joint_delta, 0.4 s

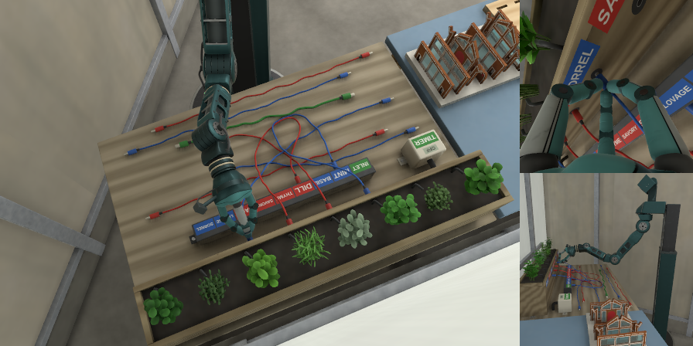R joints -2 30 84 -139 37 -37, 726 111 132, 64 31 -70, -63 -31 -71, 6, tips 0 -15 153, 9 5 152, -9 5 152. Torso joints 586. Base. Camera 938 197 1057, -36 -6 -93, -6 100 -4

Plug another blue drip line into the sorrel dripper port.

R487530439512469479494t500500499i487493493m513493493 B500500500
